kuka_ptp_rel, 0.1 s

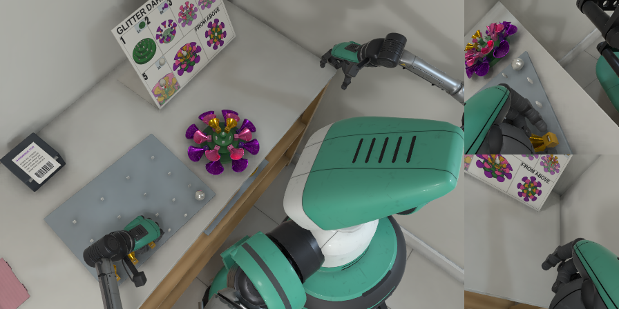R joints 104 103 -65 138 -92 80 -143, 388 -331 1032, -1 -1 -100, 100 -1 -1, 52, tips 15 1 125, 15 92 126, 6 43 74, -10 40 66, -22 39 59. L joints 114 109 -113 124 115 -69 -73, 321 337 834, 0 0 -100, -17 99 0, 12, tips 15 -28 124, 15 -65 125, 6 -44 74, -10 -40 66, -21 -39 59. Torso joints 190. Camera 27 384 1938, 31 -32 -89, -59 -80 8

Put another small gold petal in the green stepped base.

R: PTP_REL {A1 0.05, A2 0.01, A3 0.05, A4 0.00, A5 0.06, A6 0.05, A7 -0.01}
L: PTP_REL {A1 1.81, A2 0.31, A3 -2.00, A4 0.07, A5 -0.76, A6 -0.09, A7 0.08}
